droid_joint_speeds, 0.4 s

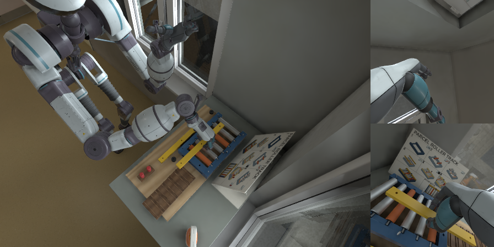R joints 83 11 -54 91 17 -95 58, 829 78 921, 4 -1 -100, 99 -11 4, 23, tips 22 36 153, 30 79 154, 5 80 155. L joints 54 5 -5 139 11 -24 114, 585 126 1449, 19 -66 73, -78 -55 -30, 119, tips 21 14 152, 30 -130 154, 6 -130 154. Torso joints 435. Base. Camera 1028 -362 1937, -29 39 -87, 78 62 2

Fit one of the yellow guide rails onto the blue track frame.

[0.26, -0.34, -0.01, -0.82, 0.01, 0.38, -0.14, 0.93, 0.000, 0.000, 0.000, 0.000, 0.000, 0.000, 0.000, 0.000, 0.000, 0.00, 0.00, 0.00, 0.00, 0.00, 0.00, 0.00, 0.00, 0.000, 0.000, 0.000, 0.000, 0.000, 0.000, 0.000, 0.000, 0.000, -0.001, 0.000, 0.000, 0.000]
